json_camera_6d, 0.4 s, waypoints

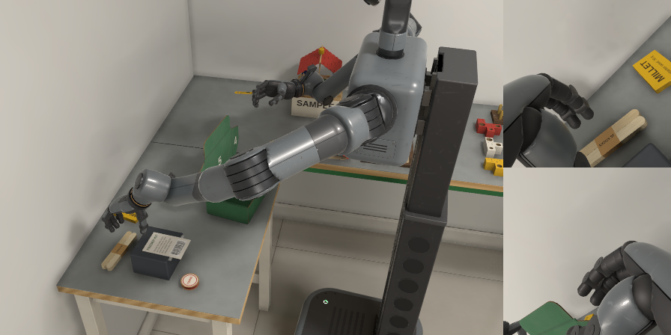R 43 -226 1787, -42 61 -67, -90 -34 26, 34, tips 17 21 124, 26 72 125, 6 72 124, -15 73 121. L -338 162 1504, 0 79 61, 91 25 -32, 62, tips 17 -7 124, 27 -86 125, 6 -87 124, -16 -86 121. Base. Camera 1152, -1 -80 -61
{"right": {"position": [0.043, -0.226, 1.787], "rotation": [0.069, -0.716, -0.694, -0.903, -0.340, 0.261], "gripper": 0.034, "thumb": [0.017, 0.021, 0.124], "index": [0.026, 0.072, 0.125], "middle": [0.006, 0.072, 0.124], "ring": [-0.015, 0.073, 0.121]}, "left": {"position": [-0.338, 0.162, 1.504], "rotation": [0.408, -0.554, 0.726, 0.913, 0.249, -0.323], "gripper": 0.062, "thumb": [0.017, -0.007, 0.124], "index": [0.027, -0.086, 0.125], "middle": [0.006, -0.087, 0.124], "ring": [-0.016, -0.086, 0.121]}, "base": [0.000, 0.000, 0.000]}

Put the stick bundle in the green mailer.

{"right": {"position": [0.044, -0.226, 1.786], "rotation": [0.070, -0.716, -0.694, -0.904, -0.340, 0.260], "gripper": 0.034, "thumb": [0.017, 0.021, 0.124], "index": [0.026, 0.072, 0.125], "middle": [0.006, 0.072, 0.124], "ring": [-0.015, 0.073, 0.121]}, "left": {"position": [-0.338, 0.162, 1.504], "rotation": [0.408, -0.554, 0.726, 0.913, 0.249, -0.323], "gripper": 0.063, "thumb": [0.017, -0.007, 0.124], "index": [0.027, -0.086, 0.125], "middle": [0.006, -0.086, 0.125], "ring": [-0.016, -0.086, 0.121]}, "base": [0.057, 0.000, -0.001]}
